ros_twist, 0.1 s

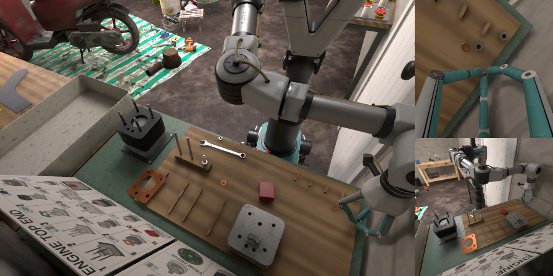R 542 203 36, -2 7 -100, 11 99 6, 7, tips 0 -9 199, 10 5 199, -9 5 199. Base. Camera 846 -64 662, -57 -25 -78, -32 94 -7

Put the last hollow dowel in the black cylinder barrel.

twist: {linear: {x: -0.024, y: -0.174, z: 0.097}, angular: {x: 0.01, y: 0.00, z: 0.17}}
gripper: {position: 0.000}
thumb: {thumb_x: 0.000, thumb_y: 0.000, thumb_z: 0.000}
index: {index_x: 0.000, index_y: 0.000, index_z: 0.000}
middle: {middle_x: 0.000, middle_y: 0.000, middle_z: 0.000}
cmd_vel: {linear: {x: 0.000, y: 0.000}, angular: {z: 0.00}}
